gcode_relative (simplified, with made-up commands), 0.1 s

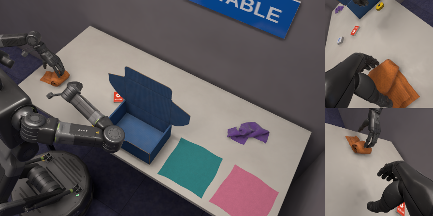R 320 -32 938, 8 11 -99, 58 80 14, 70, tips 15 4 125, 21 89 126, 4 89 125, -13 90 122, -28 91 109. L 365 259 872, -3 11 -99, -27 96 12, 92, tips 15 7 124, 21 -100 125, 4 -100 125, -13 -101 122, -28 -99 105. Base. Camera -155 -1068 2297, 45 39 -81, 69 -72 4

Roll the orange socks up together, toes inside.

T1 G91 G1 X0.5 Y-0.3 Z-0.2 A0.0 B0.0 C0.0 S70.2
T2 G91 G1 X0.8 Y-1.7 Z0.1 A0.0 B0.0 C0.0 S92.6
